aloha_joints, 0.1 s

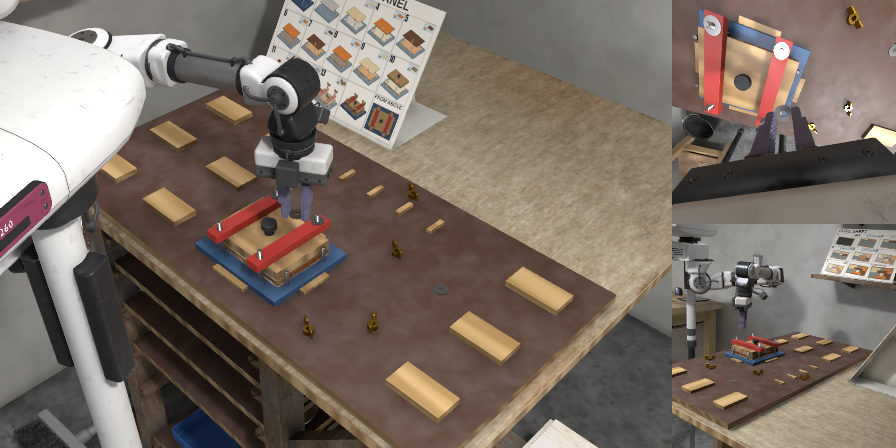R joints -29 96 78 127 -102 -96 -107, 547 -218 1035, 0 0 -100, 13 -99 0, 22. Torso joints 687. Base. Camera -378 -644 1837, 72 28 -63, 36 -93 0
[-0.498, 1.683, 1.358, 2.208, -1.785, -1.675, -1.862, 0.20, 0.687, 0.000, 0.000, 0.000]

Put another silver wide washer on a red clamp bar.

[-0.599, 1.667, 1.331, 2.348, -1.815, -1.676, -1.903, 0.17, 0.688, 0.000, 0.000, 0.000]
